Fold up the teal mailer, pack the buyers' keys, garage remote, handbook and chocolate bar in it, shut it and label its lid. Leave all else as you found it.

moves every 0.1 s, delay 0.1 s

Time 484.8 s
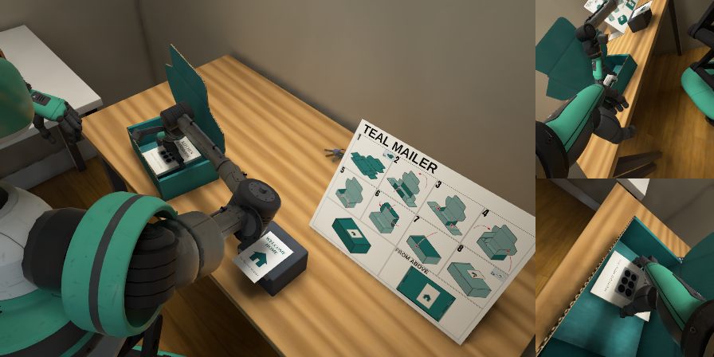C547 R434708461508599487448515584096t499518625i521632605m505633606r488633603l470624584e492662379 L366679452502600500400502507038t515479624i521427625m504427625r487427622l472425609e290636392

hold
R500500500
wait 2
R500500499t501506500i500498501m500499501r500498501l500500499
Rt500501500i500500501m500500501r500500501l500501500
Rt500499500i500500501m500499500r500500501l500501499
R500498500t500499500i500499500m500499500r500499500l499502497
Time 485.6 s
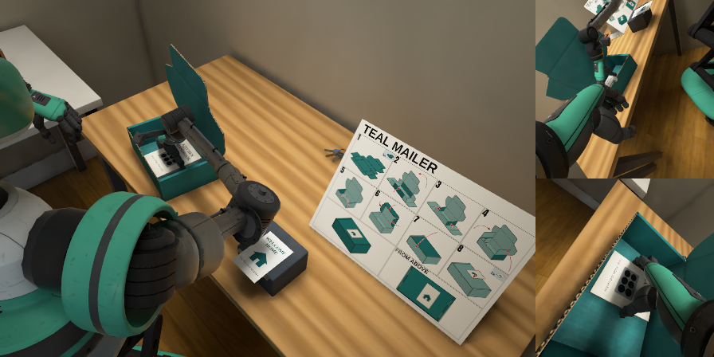C547 R434710461508599487448515584096t500517625i521632605m505633607r488633603l470624585e492662379 L366679452502600499400502507038t515479624i521427625m504427625r487427622l472425609e290636392

R500494500t500498500i500499500r500499500
R500488500t500496500l500501499
R501475500t505475495i500499501m500499501
R501463500t508464490m500498501r500499501l500501498
R500454500t510458483
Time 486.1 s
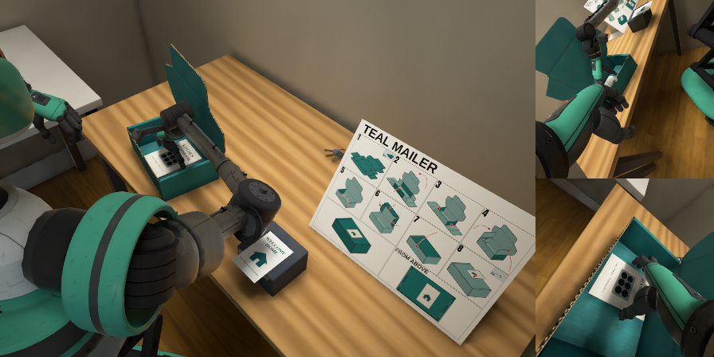C547 R434705461508599488448515584096t500509625i521632605m505632607r488632603l469625583e492660379 L366679452502600499400502507038t515479624i521427625m504427625r487427622l472425609e290636392

R500453500t510470485i500499501e503480509
R499462500
R500474500t505493495m499500501
R499488499t502497498
R500495500
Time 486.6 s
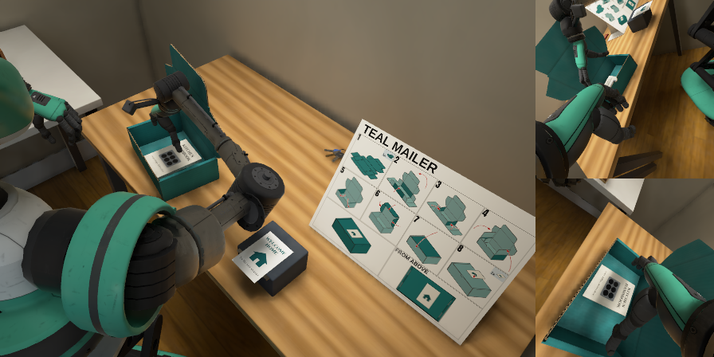C547 R434685461508599488448514584096t514465607i521630607m504631608r488631604l470623586e494652383 L366679452502600500400502507038t515479624i521427625m504427625r487427622l472425609e290636392

R500499500
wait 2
Rt501500500i500499501m500499500
Rt501504504i501494506m501496503r499491505l499501499
Rt503511510i502486512m502489509r499458511l501481515
Rt498520515i502480515m502486512r501420489l505440516
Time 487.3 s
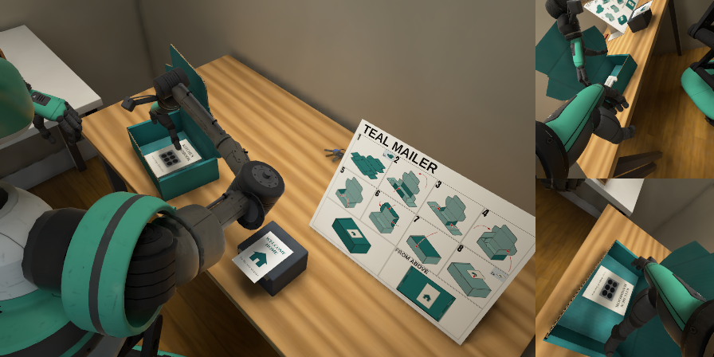C547 R434684461508599488448515584096t515466608i522627610m504629610r487626607l470623586e494652383 L366679452502600500400502507038t515479624i521427625m504427625r487427622l472425609e290636392

Rt500519512i502481511m502484512r502422465l509419489
Rt502514507m501485509r501452456l507438460
Rt501507503l503474461
Rr501498487l501496481
hold
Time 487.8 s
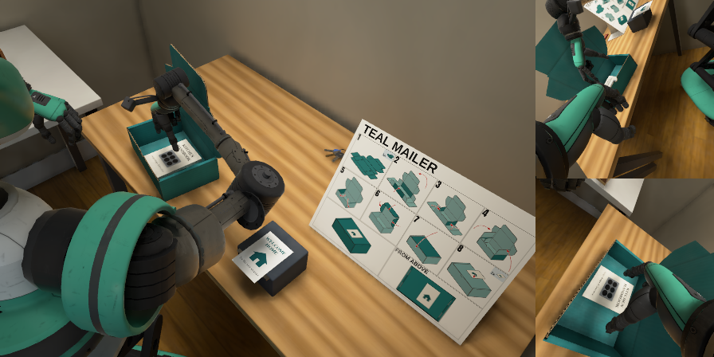C547 R434684461508599488448515584096t516488623i524602625m506608625r489540571l478539565e494652383 L366679452502600500400502507038t515479624i521427625m504427625r487427622l472425609e290636392

Rt499500500i500504499l501499497
R503499495t499505501i500497500m500494500r500500498l501500496
R507499487501500501500t500511501i500491500m500488500
R515498473503501502500i500488500m500488500
R525497458504501503500t500512500i500490499m500488500
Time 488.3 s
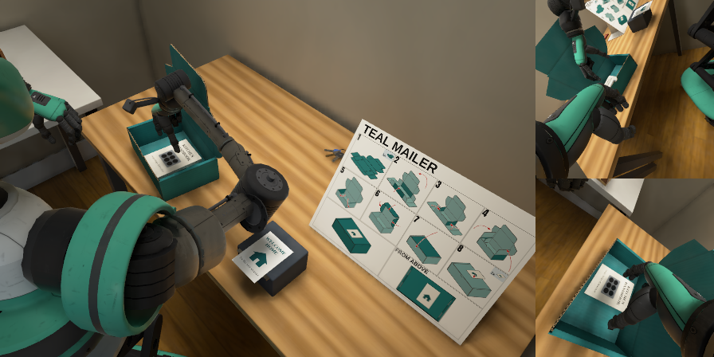C547 R437684456507599490448512585083t515497624i524594626m506596625r490540566l479539560e499654378 L366679452502600499400502507038t515479624i521427625m504427625r487427622l472425609e290636392

R533495447505501503500t500505501i500499500m500498500
R539496443505501503500t500502500i500499500m500498500
R543497443504502503500t500502500i500498500m500499500
R547498445503503503500t500508500i500494500m500495500r500500499e542475426
R550498450502505503500t500501500i500499500m500498500r501500500e537460422
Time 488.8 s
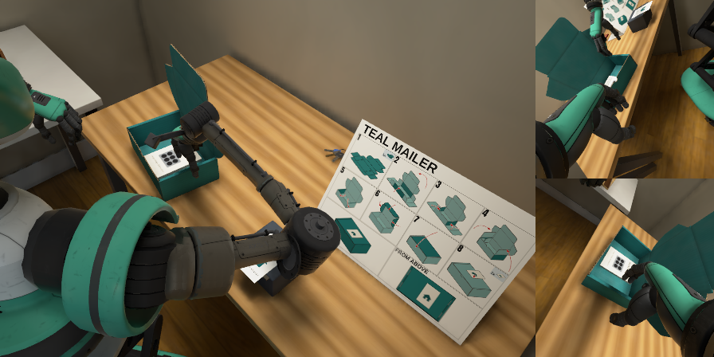C547 R456682429502600499451502587070t515504625i524588625m506591625r490540566l479539559e522651347 L366679452502600499400502507038t515479624i521427625m504427625r487427622l472425609e290636392

R555498457503506503500t500503500i500499500m500498500
R560499468504508503500t500498500i500502500
R564500480505510503500i500501500
R564501497506512502500r499500500
R562503514506515502500
